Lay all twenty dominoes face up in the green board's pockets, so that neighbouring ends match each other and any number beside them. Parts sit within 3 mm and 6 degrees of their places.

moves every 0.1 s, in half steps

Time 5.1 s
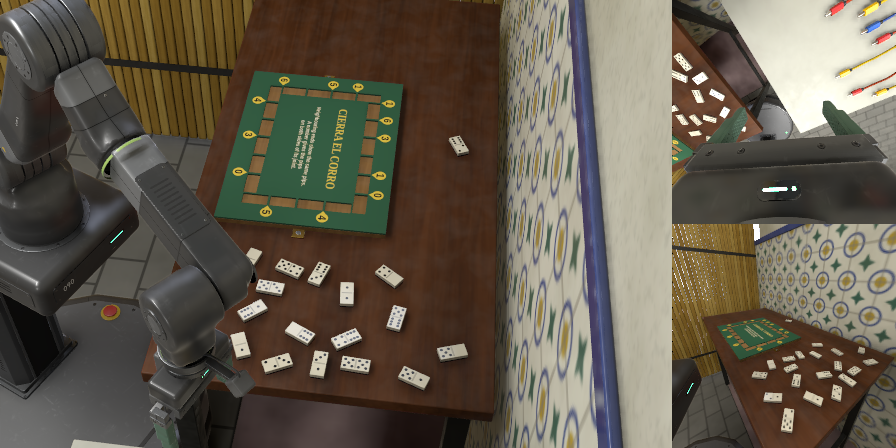C549 R455780410500600500448500415110e414680482

R499498503
B500502505
B502509517
B503518533
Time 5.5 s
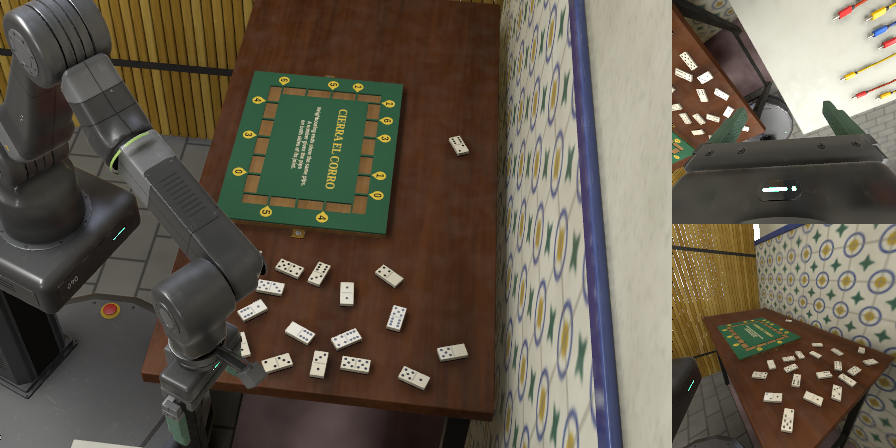C549 R461780415500600500451500413110e416680484

B504525548
B504531559
B504534565
B504535567
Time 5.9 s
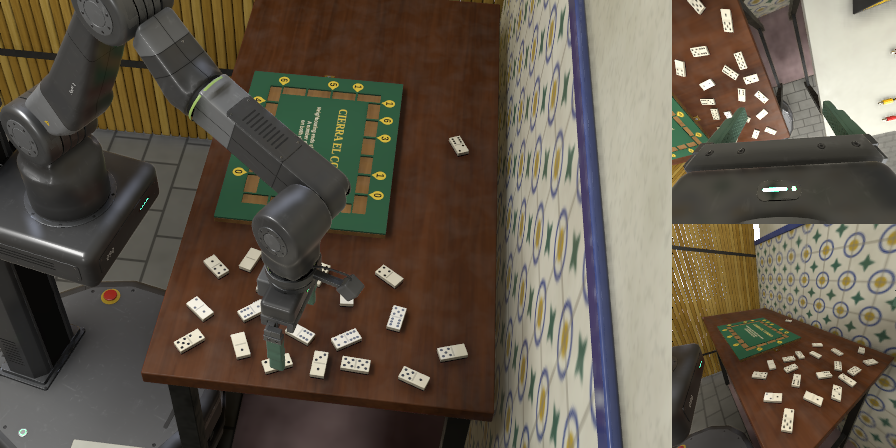C549 R490780447500600500468500405110e432680505

B504534565
B504530559
B503525548
B503517534
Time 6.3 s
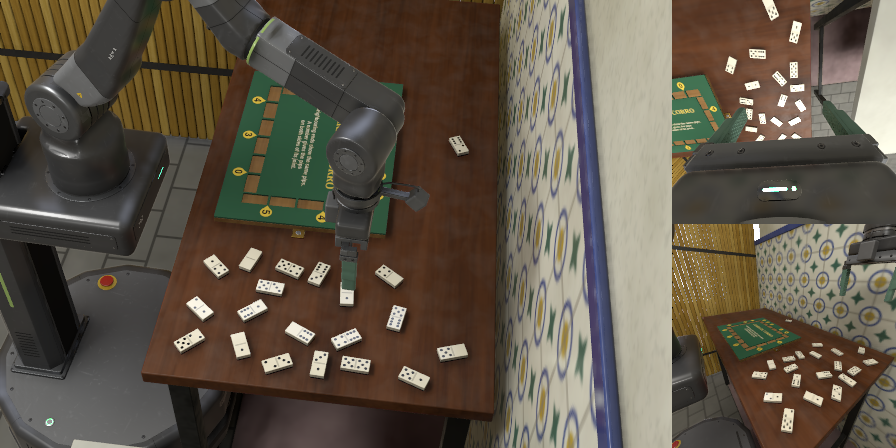C549 R511780480500600500484500401110e445680529

B502509517
hold
hold
hold
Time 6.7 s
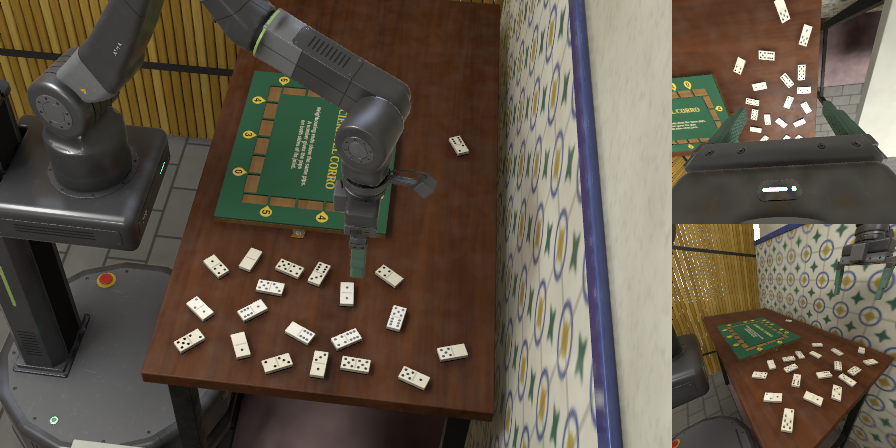C549 R513780483500600500485500401110e446680534

hold
hold
R509508500500500500460
R523518497500500500460
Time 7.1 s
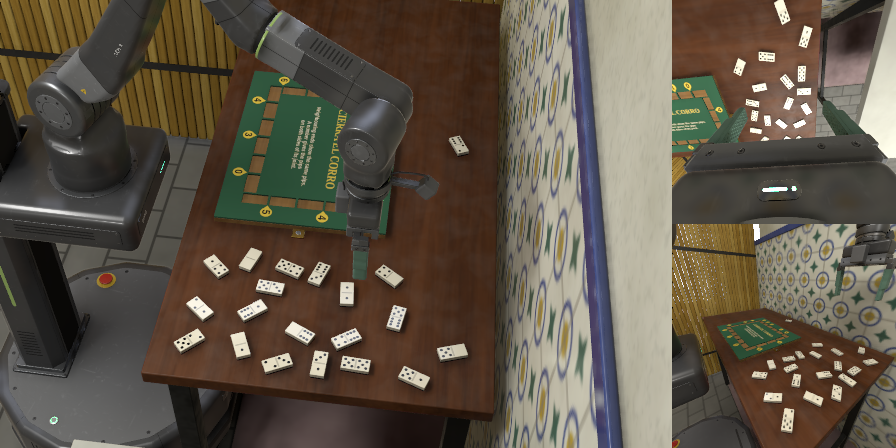C549 R514782483500600500485500401110e447681533

R539532493500498500460
R552542491500496500500
R560550490499492498460
R563554490499490498460
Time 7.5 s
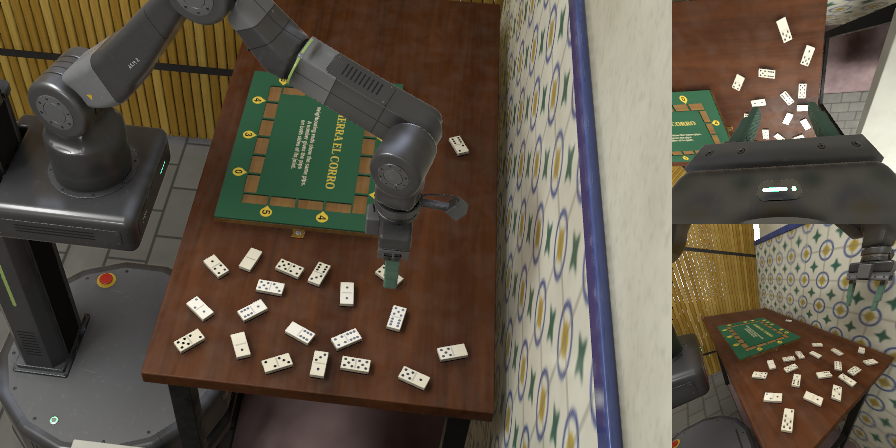C549 R526792480500600500490500401058e458690530

R561558491499490498470
R561560491500488500500
R558562490500488500500
R555564490499488498500
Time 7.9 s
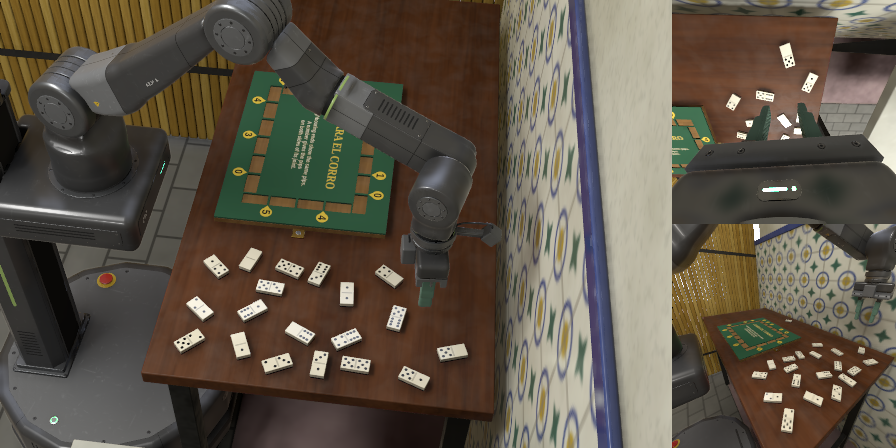C549 R540806478499600500498500400038e470705526

R552566491499488498500
R550568492499488498500
R544570493499488498500
R536570495499488498500
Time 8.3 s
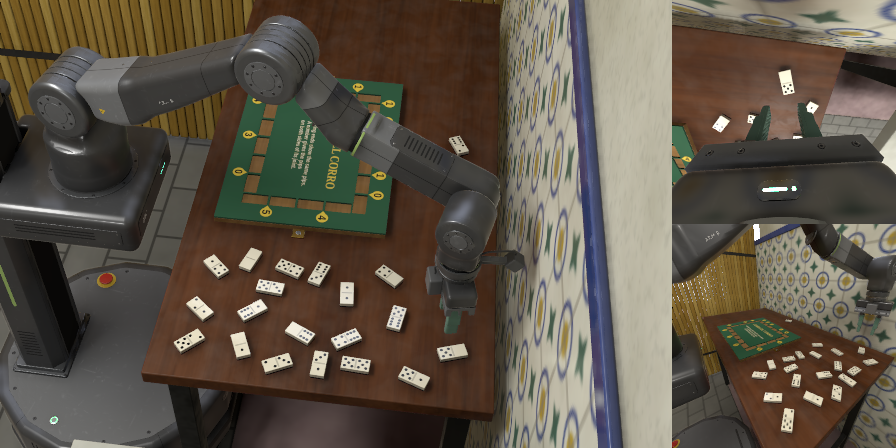C549 R550819476499600500507500400038e480721523

R523564497500488500500
R515554499500488500500
R509544500499490498500
R504534500499490498500
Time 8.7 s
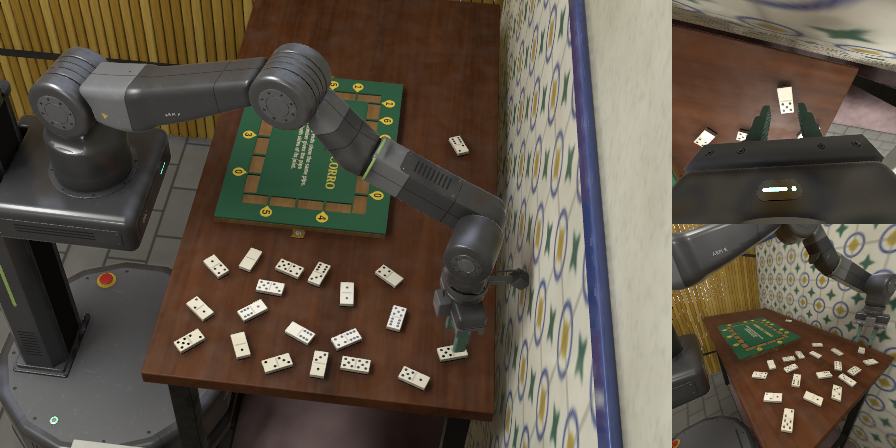C549 R554833475499600500516500401038e485732522

R500522500499492498500
R498514501500494500500
R496506502500498500500
R498502501
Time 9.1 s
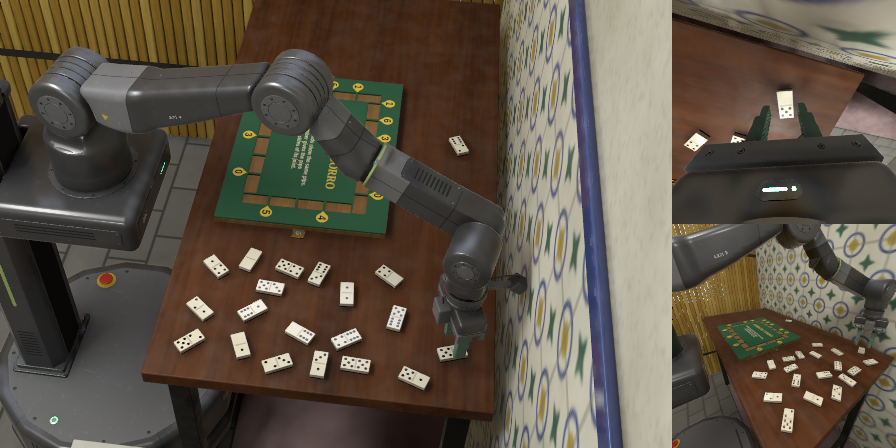C549 R554836475500600500520500402038e485735521

hold
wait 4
R497496504
hold
hold
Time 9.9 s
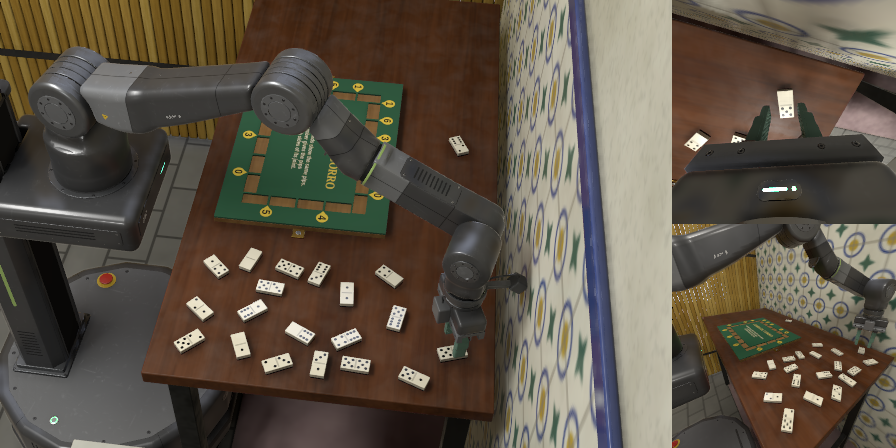C549 R554836475500600500520500402038e485735521

hold
R495506498
R492514497
R495520498
R498520501
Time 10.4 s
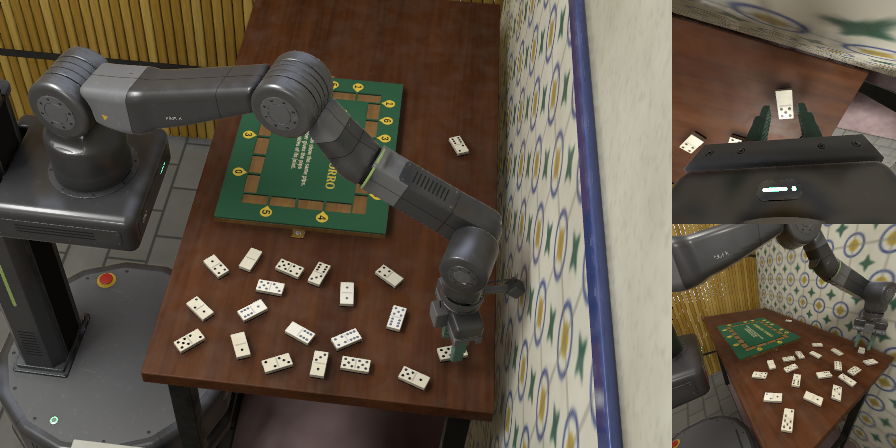C549 R553839475500600500520500402038e486736521

R498516501
R498510501
hold
hold
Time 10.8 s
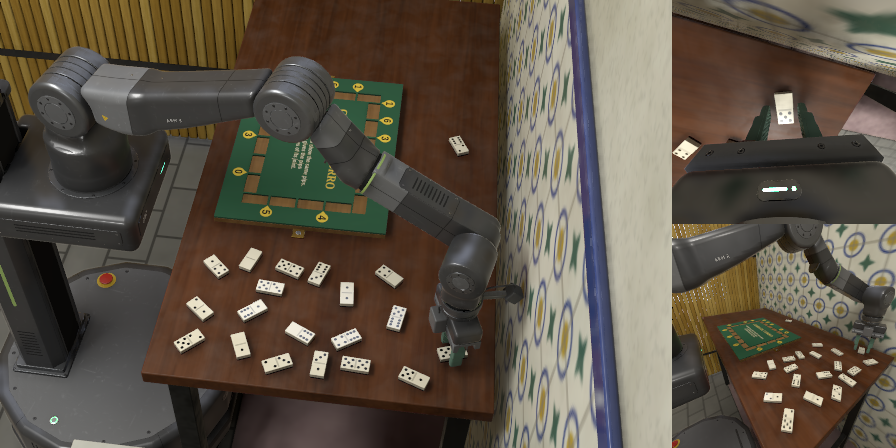C549 R553842475500600500520500402038e486738521

hold
R499498503500500500477
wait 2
R498498501
hold
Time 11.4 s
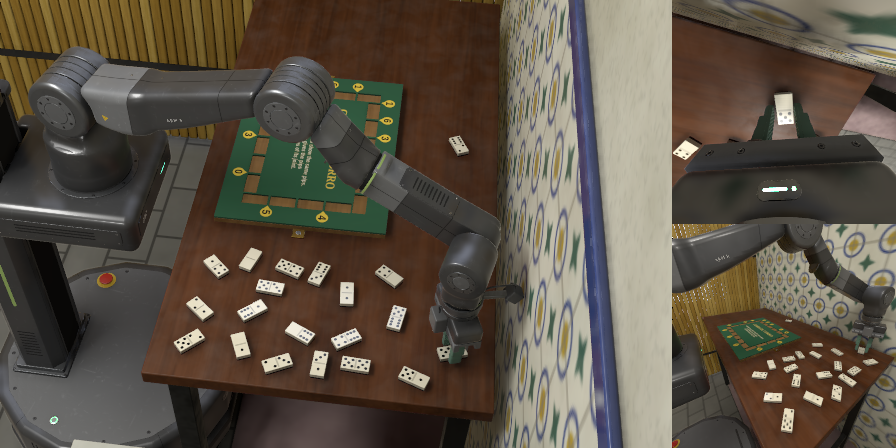C549 R553842475500600500520500402024e486738521

hold
R498490501
R498476501
R495458507500502500490
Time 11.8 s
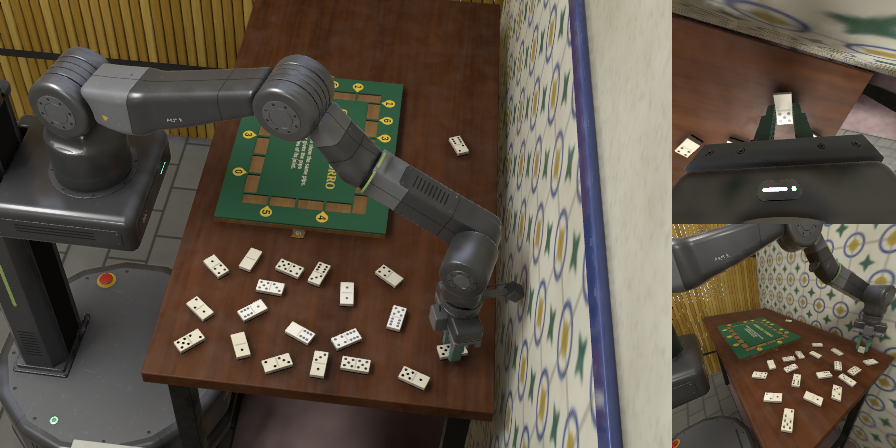C549 R553840475500600500520500402023e486737521

R487442518500508500500
R472438537500516500500
R453448558500524500500
R439462574500530500500
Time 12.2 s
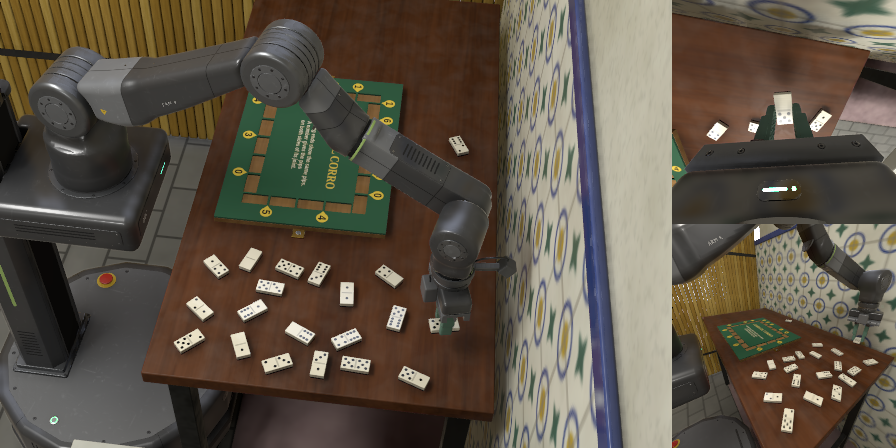C549 R547828482500600500508500400023e481721526

R435476583500532500500
R435488583501534502500
R435494583501534502500
R435496583500534500500
